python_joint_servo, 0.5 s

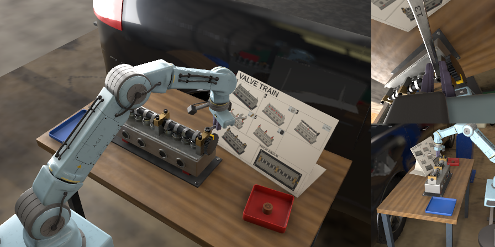R joints 14 43 -8 71 -8 76 -18, 659 -179 191, 8 9 -99, -48 -87 -12, 12. Torso joints 493. Base. Camera -224 -666 1030, 63 44 -64, 57 -82 0
arm.servo_j([0.252, 0.745, -0.142, 1.245, -0.139, 1.323, -0.313])
arm.gripper.move(0.012)
torso.move(0.493)
base.move(0.000, 0.000, 0.000)

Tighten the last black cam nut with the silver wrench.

arm.servo_j([0.240, 0.755, -0.128, 1.224, -0.197, 1.345, -0.393])
arm.gripper.move(0.000)
base.move(0.000, 0.000, -0.003)
